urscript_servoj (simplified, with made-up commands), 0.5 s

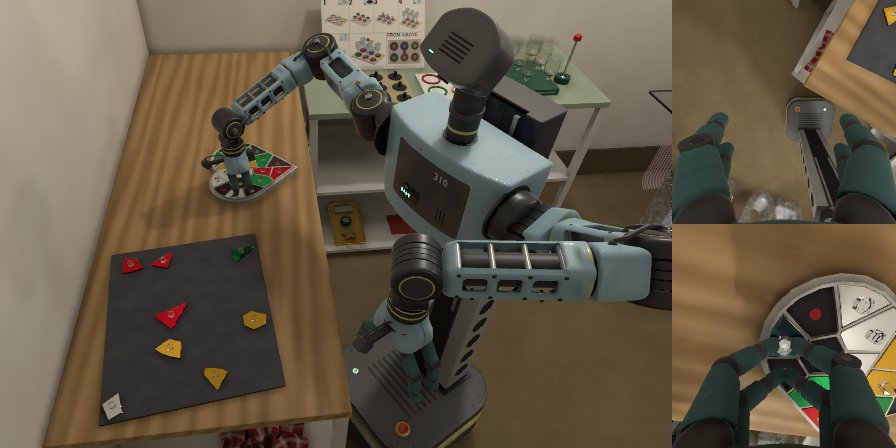R joints 69 106 -92 107 -90 70 -74, 290 -527 37, -6 2 -100, -26 -97 0, 9, tips 19 -11 130, 19 14 130, -19 6 128, -19 -6 128. L joints -23 130 37 114 -53 82 -48, 405 246 285, 0 0 -100, 0 -100 0, 112, tips 19 66 131, 19 -66 131, -19 -66 131, -19 66 131. Torso joints 674. Base. Camera 754 520 995, -44 -56 -70, -81 58 4
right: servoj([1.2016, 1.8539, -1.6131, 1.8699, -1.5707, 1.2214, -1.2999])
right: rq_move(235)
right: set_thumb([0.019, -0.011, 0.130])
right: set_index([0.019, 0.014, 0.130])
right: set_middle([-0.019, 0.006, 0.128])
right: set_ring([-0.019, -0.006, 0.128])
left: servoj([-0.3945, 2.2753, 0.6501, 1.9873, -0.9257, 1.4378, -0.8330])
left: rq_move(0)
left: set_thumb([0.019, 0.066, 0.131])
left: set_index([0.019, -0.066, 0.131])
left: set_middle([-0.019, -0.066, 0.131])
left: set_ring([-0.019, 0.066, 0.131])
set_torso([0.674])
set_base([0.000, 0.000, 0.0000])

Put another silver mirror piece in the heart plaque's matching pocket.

right: servoj([1.2099, 1.8716, -1.5846, 1.8862, -1.5607, 1.2585, -1.3018])
right: rq_move(177)
right: set_thumb([0.019, -0.026, 0.131])
right: set_index([0.019, 0.028, 0.131])
right: set_middle([-0.019, 0.022, 0.130])
right: set_ring([-0.019, -0.022, 0.130])
set_base([0.000, 0.000, 0.0001])
